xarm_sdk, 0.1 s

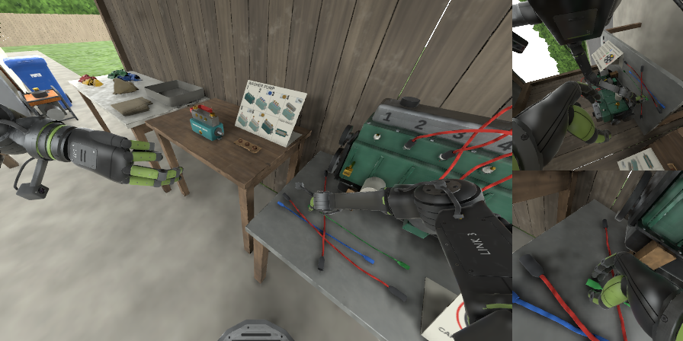R 596 -263 20, 15 13 -98, 77 -63 3, 26, tips 15 26 124, 23 67 125, 6 68 125, -10 40 66, -22 39 59. L 385 192 444, 64 -58 -50, 67 74 -1, 68, tips 15 -5 124, 24 -88 125, 6 -88 125, -10 -40 66, -21 -39 60. Base. Head 0 41. Camera 107 1 674, 75 0 -66, 0 -100 0
right.set_servo_cartesian([596.0, -263.3, 20.1, 178.0, -10.9, 51.0])
right.set_gripper_position(233)
right.move_thumb(14.7, 26.3, 123.9)
right.move_index(23.4, 67.4, 125.5)
right.move_middle(6.1, 67.9, 124.9)
right.move_ring(-10.0, 40.1, 65.7)
right.move_little(-21.7, 39.1, 59.5)
left.set_servo_cartesian([384.7, 192.1, 444.1, -179.2, 60.1, 138.7])
left.set_gripper_position(601)
left.move_thumb(15.0, -5.2, 124.4)
left.move_index(24.1, -87.7, 125.3)
left.move_middle(6.0, -88.4, 125.5)
left.move_ring(-9.7, -39.8, 66.1)
left.move_little(-21.5, -38.9, 60.0)
base.move(0.0, 0.0, 0.0)
head.move(0.0, 41.3)

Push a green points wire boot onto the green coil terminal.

right.set_servo_cartesian([595.8, -263.8, 18.1, 178.1, -10.9, 51.0])
right.set_gripper_position(234)
right.move_thumb(14.8, 26.1, 123.9)
right.move_index(23.5, 67.6, 125.5)
right.move_middle(6.0, 68.1, 125.0)
right.move_ring(-10.0, 40.1, 65.8)
right.move_little(-21.5, 39.1, 59.6)
left.set_servo_cartesian([384.6, 192.1, 444.1, -179.3, 60.1, 138.6])
left.set_gripper_position(603)
left.move_thumb(14.2, -4.5, 124.3)
left.move_index(24.0, -87.8, 125.3)
left.move_middle(6.0, -88.5, 125.5)
left.move_ring(-9.7, -39.7, 66.1)
left.move_little(-21.3, -38.9, 60.0)
base.move(0.0, -0.1, 0.0)
